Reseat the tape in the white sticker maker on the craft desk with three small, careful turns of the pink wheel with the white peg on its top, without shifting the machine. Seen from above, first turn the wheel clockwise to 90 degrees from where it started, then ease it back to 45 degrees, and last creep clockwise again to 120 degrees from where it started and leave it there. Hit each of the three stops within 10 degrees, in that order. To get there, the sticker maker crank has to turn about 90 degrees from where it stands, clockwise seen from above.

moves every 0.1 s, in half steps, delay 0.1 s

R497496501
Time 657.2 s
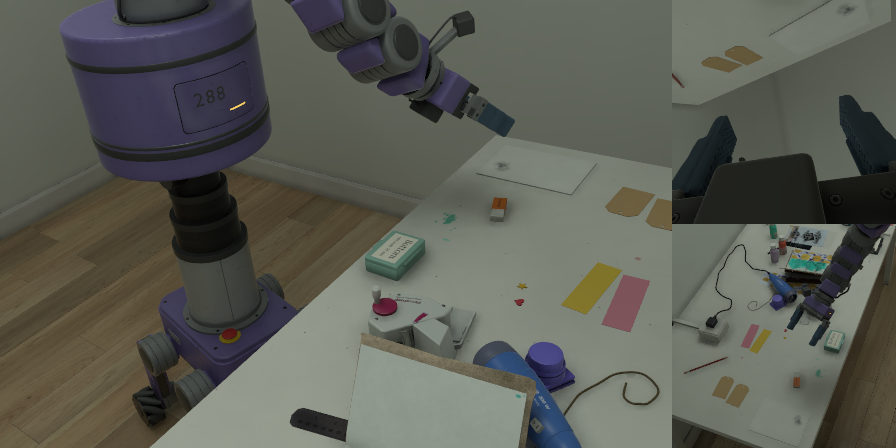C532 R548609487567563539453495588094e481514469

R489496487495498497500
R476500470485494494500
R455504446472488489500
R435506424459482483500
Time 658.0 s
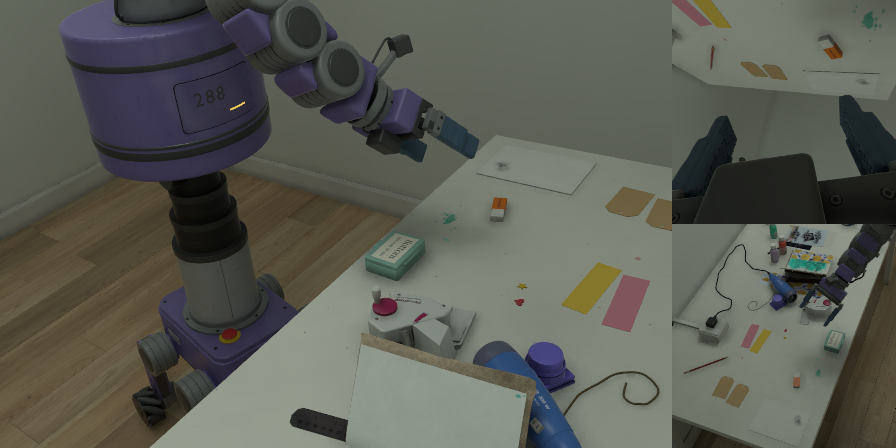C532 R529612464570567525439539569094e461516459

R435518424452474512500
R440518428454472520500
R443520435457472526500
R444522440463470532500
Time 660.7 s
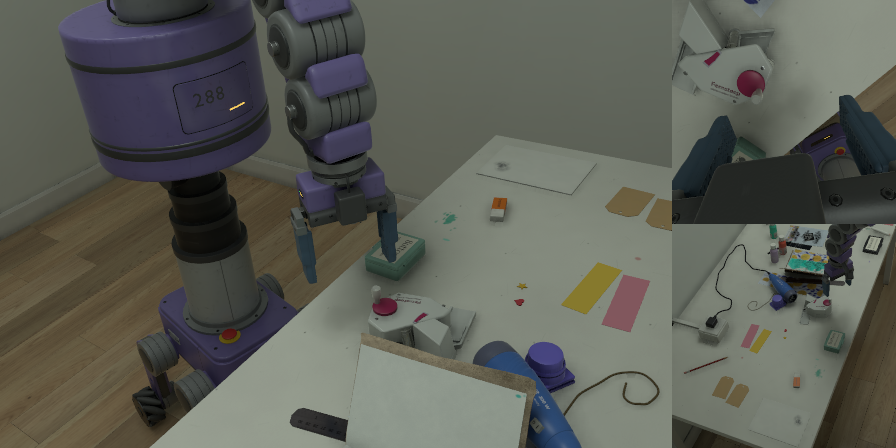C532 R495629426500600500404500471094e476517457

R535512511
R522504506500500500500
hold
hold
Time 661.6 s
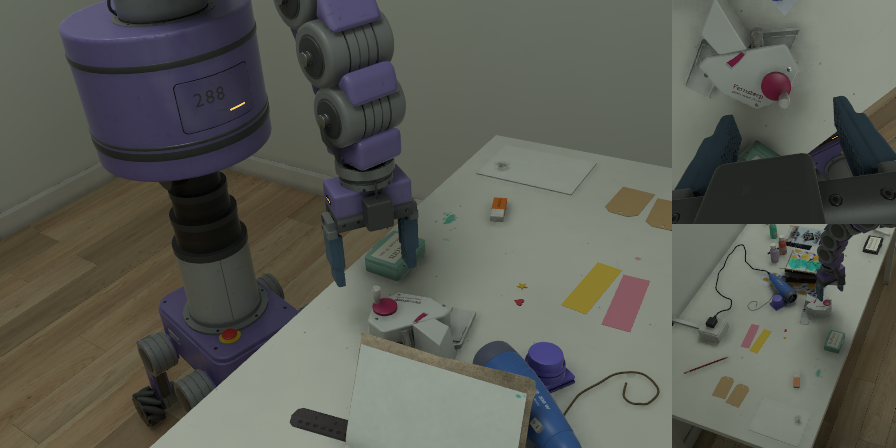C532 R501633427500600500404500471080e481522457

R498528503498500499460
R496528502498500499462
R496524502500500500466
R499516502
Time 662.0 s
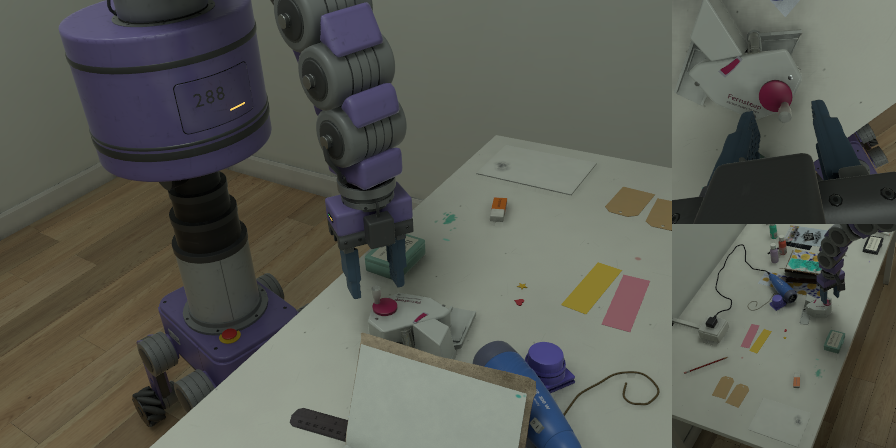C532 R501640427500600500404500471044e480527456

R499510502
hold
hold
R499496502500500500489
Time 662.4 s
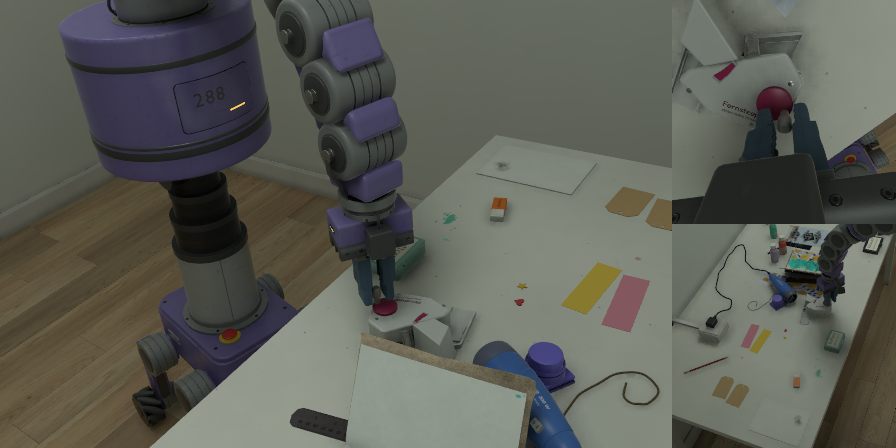C532 R501643427500600500404500471019e480530455

R499498502
hold
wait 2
R499502502
R499506502
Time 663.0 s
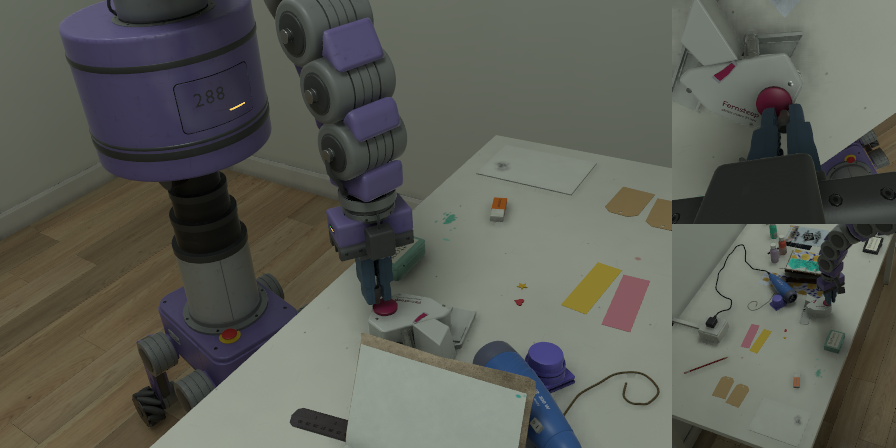C532 R501643427500600500404500471011e480530455

R499508502
hold
hold
R499508502500510500500
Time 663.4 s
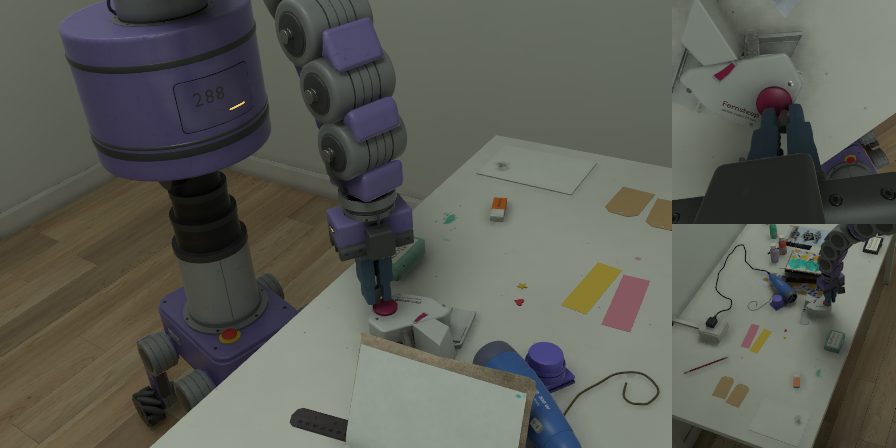C532 R501643427500600500404500471011e480531455

R501508503501524498500
R501508505501540498500
R503508506500554500500
R504508505500560500500
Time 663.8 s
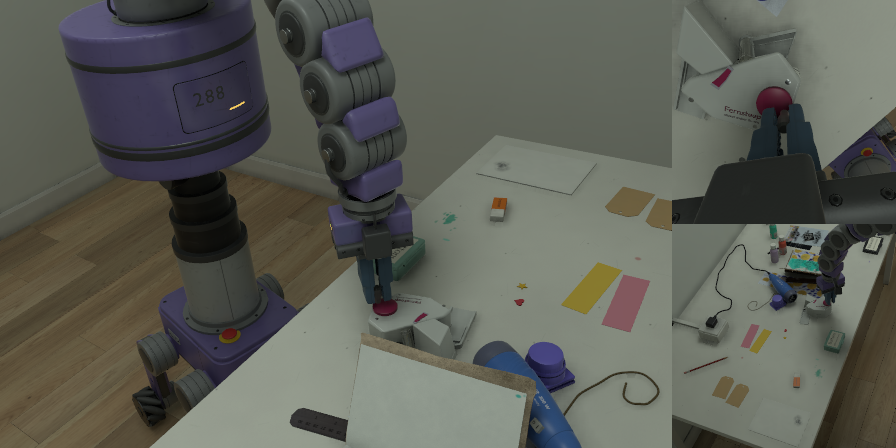C532 R502643427500600500401500488011e481530455

R504508505501560498500
R504508505501562498500
R505508503501562498500
R505508503501562498500
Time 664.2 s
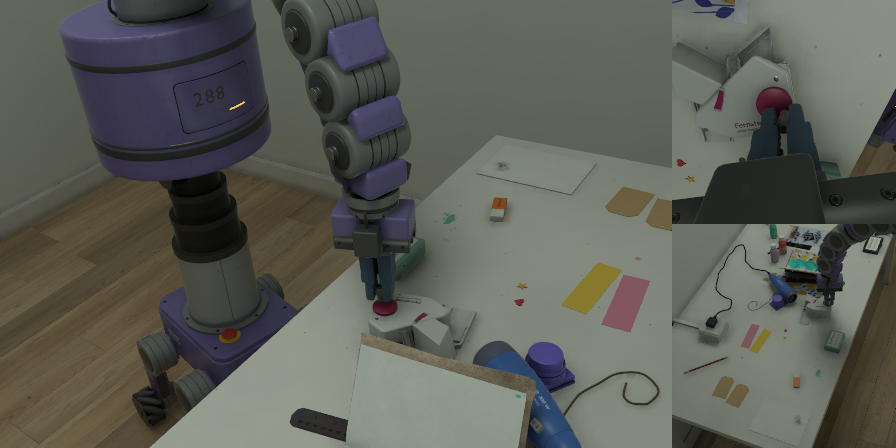C532 R503643428500600500406500533011e483530455

R506506501501562498500
R506506501501560498500
R504506500501560498500
R504506500501562498500
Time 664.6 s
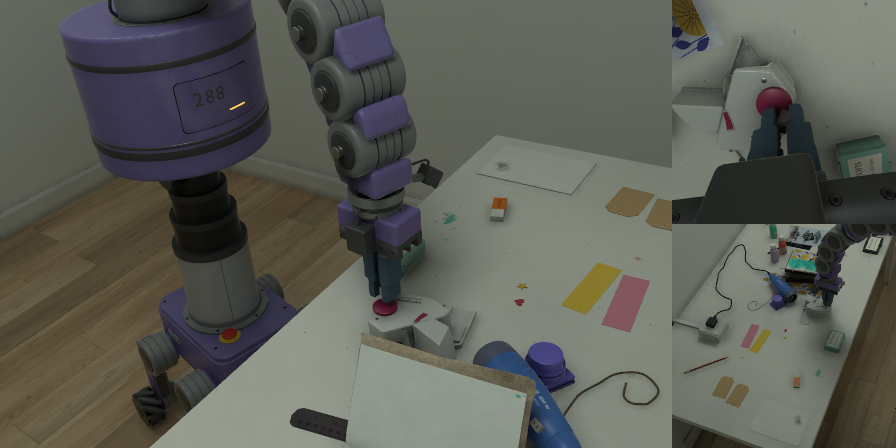C532 R504643428500600500430500572011e484530456

R505506499501560498500
R503506499500546500500
R502506501500530500500
R500506500501516498500
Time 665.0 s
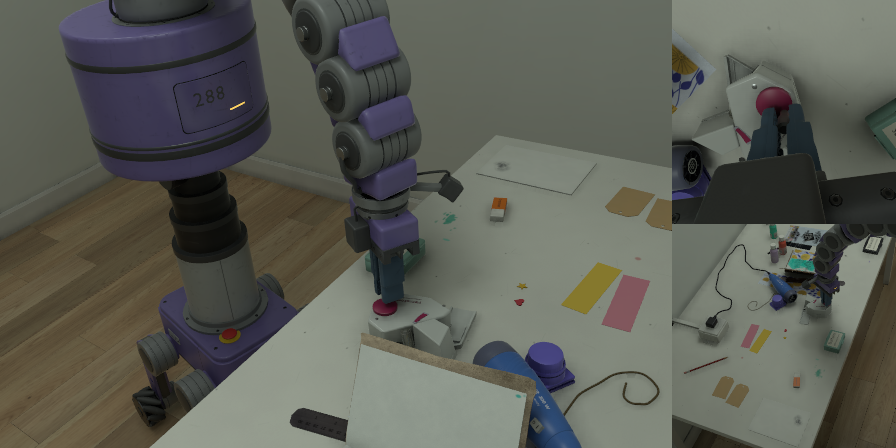C532 R506643427500600500465500594011e486530455

hold
hold
hold
R498506503500490500500
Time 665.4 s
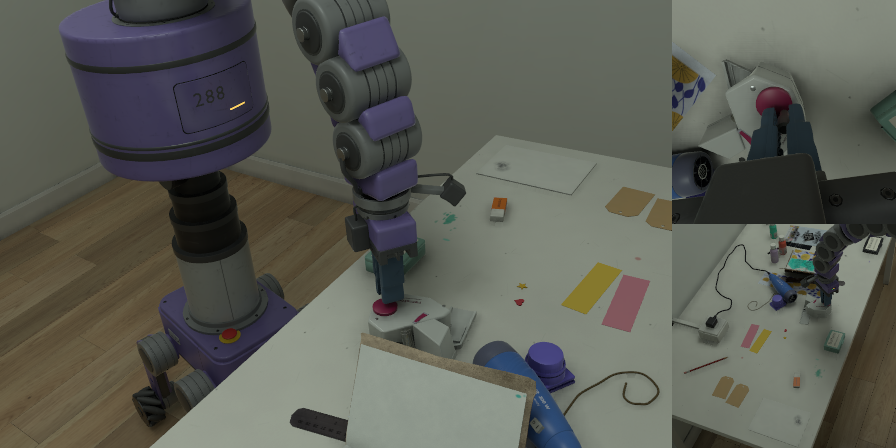C532 R506643427500600500472500596011e486530455

R496506502500480500500
R495506504500466500500
R494506503498452499500
R494506503497446501500
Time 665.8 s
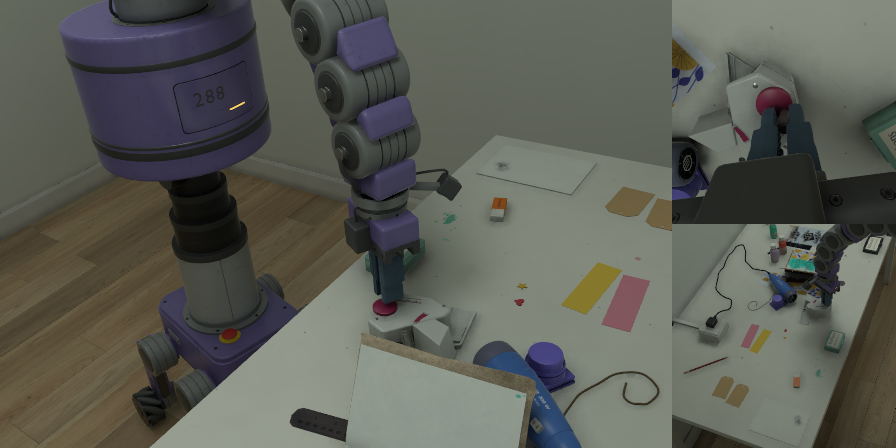C532 R505643428500600500454500589011e485530455

R494506503499444502500
R494506503500444500500
R494506503500448500500
R495506501500460500500
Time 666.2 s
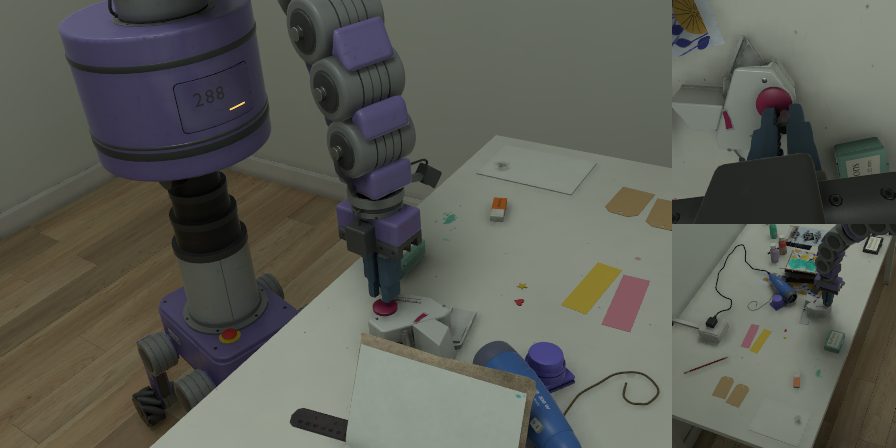C532 R504643428500600500422500562011e484529456

R496506502500472500500
R497506501500486500500
R499506502
hold
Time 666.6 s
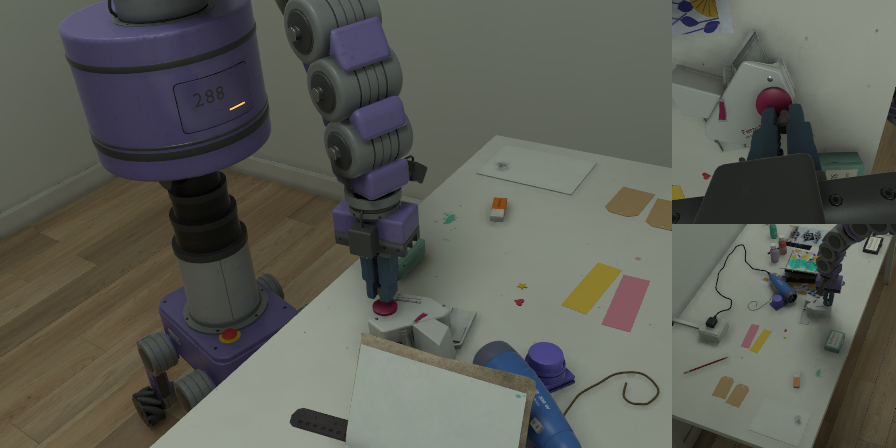C532 R503643428500600500412500548011e484529455

hold
R501506503500508500500
R502506501500518500500
R503506502500532500500
R503506502500544500500
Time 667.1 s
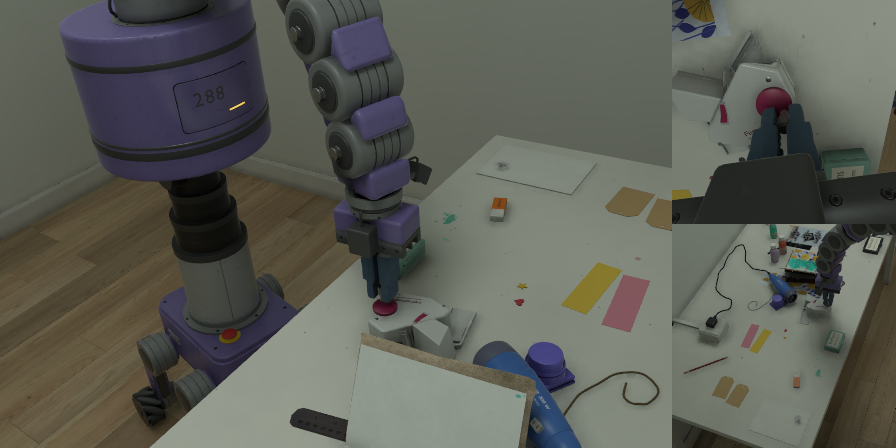C532 R504643428500600500417500556011e484529455

R504506500501548498500
R504506500501550498500
R504506500500550500500
R504506500500550500500
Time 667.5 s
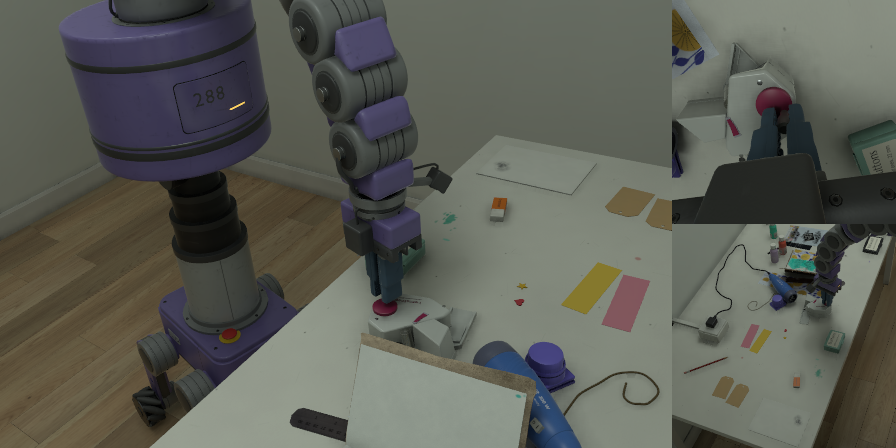C532 R505643428500600500443500582011e485530455

R504506500501550498500
R504506498501550498500
R504506498500550500500
R504506498498550499500
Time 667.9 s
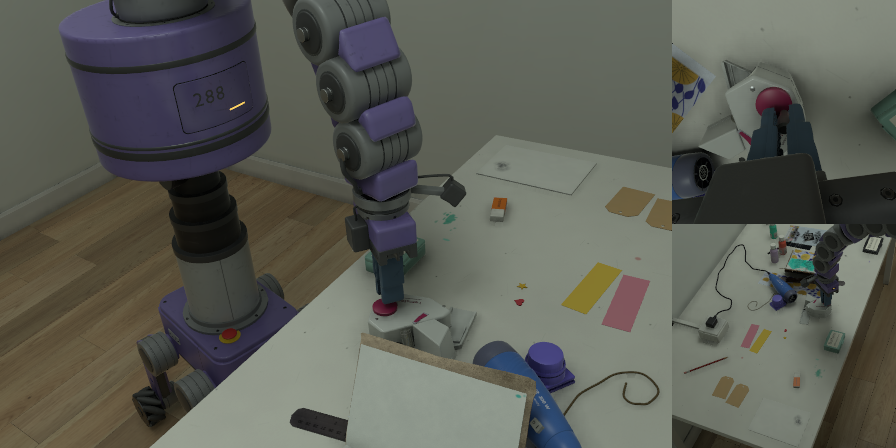C532 R506643427500600501477499597011e486530455

R501506498498550499500
R501506498501548498500
R500506500501538498500
R500506500500526500500
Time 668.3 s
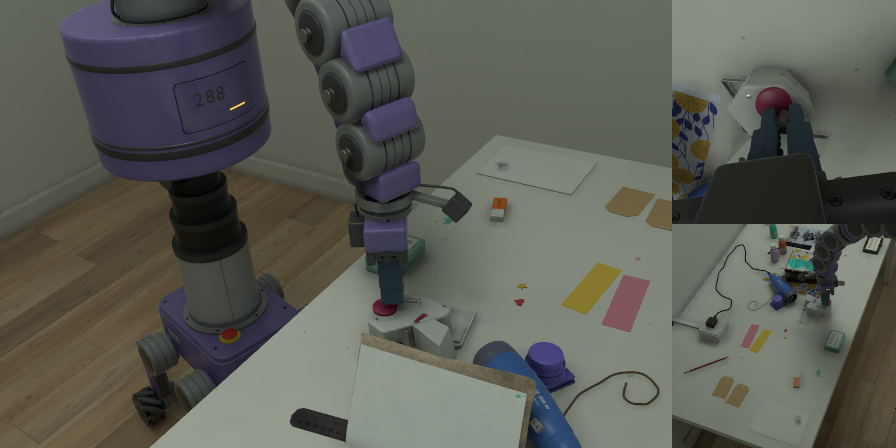C532 R507643426500600500513500599011e486531455

hold
hold
hold
R499502502
R499498502500500500517
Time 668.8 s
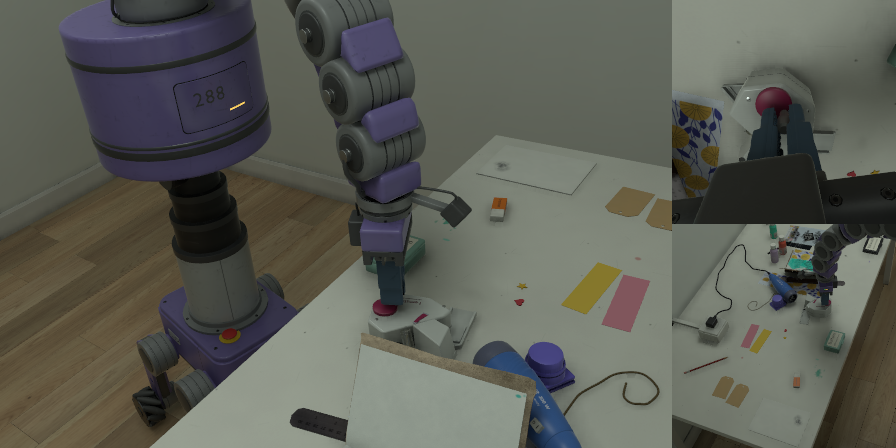C532 R507643426500600500521500598011e486531455

R498496503
R498492503500500500533
R499480502
R499466502498500499524
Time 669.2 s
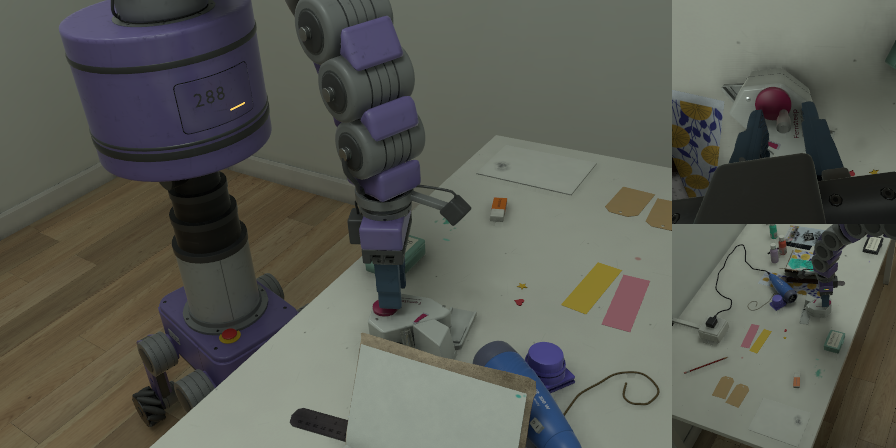C532 R507642426500600500521500598037e486530455

R499458502493500496500
R499454502488500493500
R499442502484500488500
R496432507479500484500
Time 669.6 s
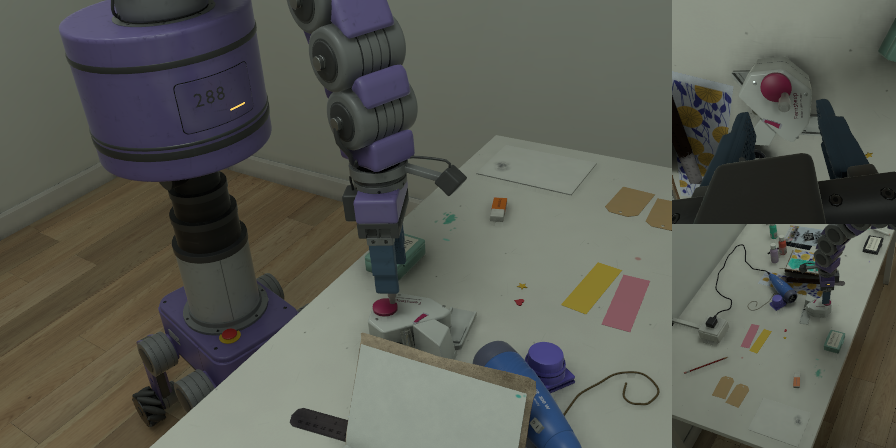C532 R506633426504600494521505598057e485521458

R493426508474500481500
R492430509472500481500
R490442513472500481500
R490452513476500482500
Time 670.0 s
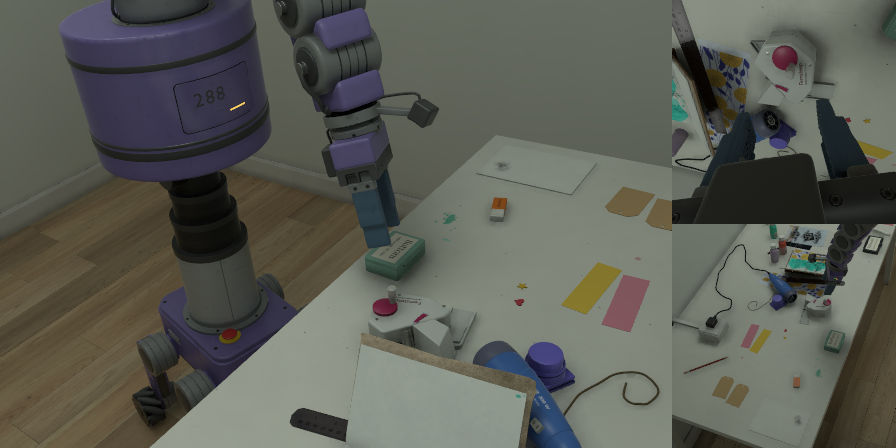C532 R505618428518595474523522595057e479505466

R491468511481500485500
R492484509487500490500
R495492504493500496500
hold
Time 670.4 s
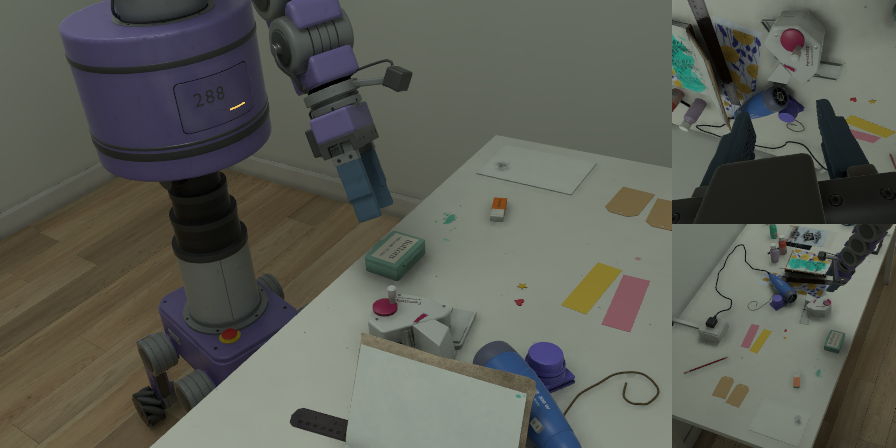C532 R504613431527589462525531591057e474500472

hold
hold
R499496502
hold
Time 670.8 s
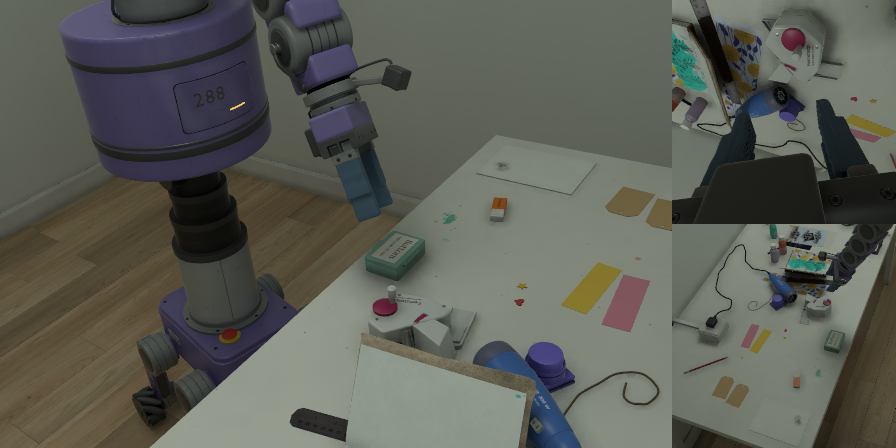C532 R504613430527588462525532591057e474500472

hold
hold
hold
hold
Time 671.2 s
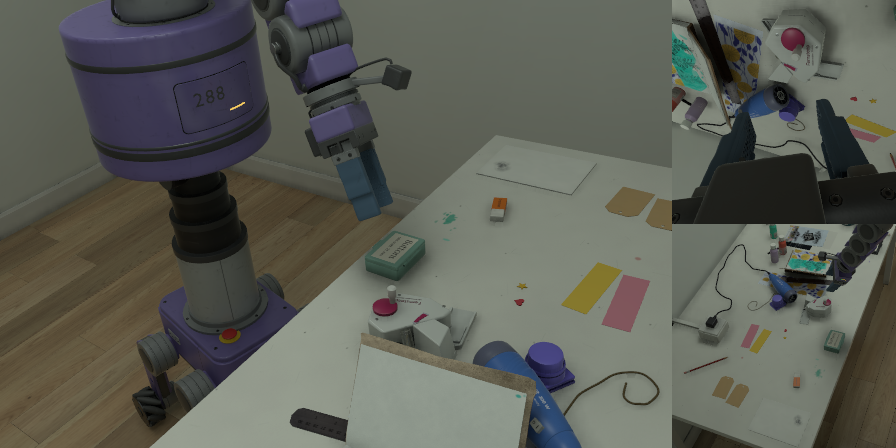C532 R504613430527588462525532591057e474500472

done
